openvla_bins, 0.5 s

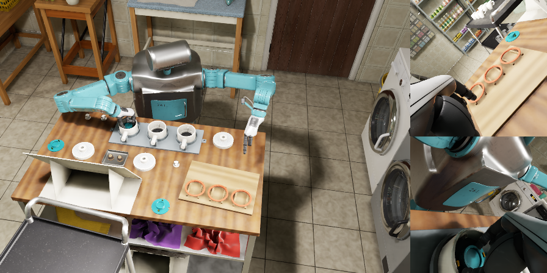R -390 -59 1951, -2 70 72, 85 -37 38, 21, tips 15 22 124, 15 71 125, 7 45 62. L 196 29 1742, -2 70 71, 34 -67 66, 71, tips 15 12 123, 15 -105 124, 7 -44 74. Base. Camera 1418, 2 -70 -72

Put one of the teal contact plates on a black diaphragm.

128 128 128 128 128 128 65 128 124 129 128 132 128 128 128 128 128 128 128 128 128 128 190 128 128 128 128 128 128 128 128 128 128 128 128
